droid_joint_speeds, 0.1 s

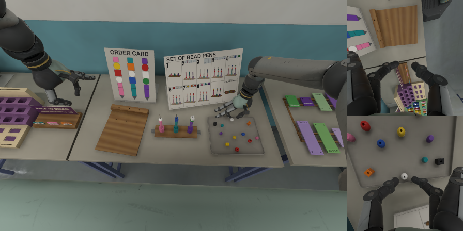R joints 83 31 -124 61 -60 21 35, 562 -313 52, -18 7 -98, 2 100 6, 27, tips 0 -23 145, 23 101 131, 0 22 147, -23 100 132. L joints 132 66 -127 117 -84 15 119, 446 377 334, 0 -1 -100, -95 30 0, 27, tips 0 23 144, 23 -100 131, 0 -22 146, -23 -102 129. Torso joints 852. Base. Head 2 59. Camera 124 3 763, 52 2 -86, 4 -100 0

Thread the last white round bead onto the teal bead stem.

[-0.04, -0.03, 0.00, -0.06, 0.03, 0.01, -0.01, 0.79, 0.000, 0.000, 0.000, 0.000, 0.000, 0.000, 0.000, 0.000, 0.000, 0.000, 0.000, 0.000, 0.00, 0.00, 0.00, 0.00, 0.00, 0.00, 0.00, 0.78, 0.000, 0.000, 0.000, 0.000, 0.000, 0.000, 0.000, 0.000, 0.000, 0.000, 0.000, 0.000, 0.000, 0.000, 0.000, 0.00, 0.00, 0.00]
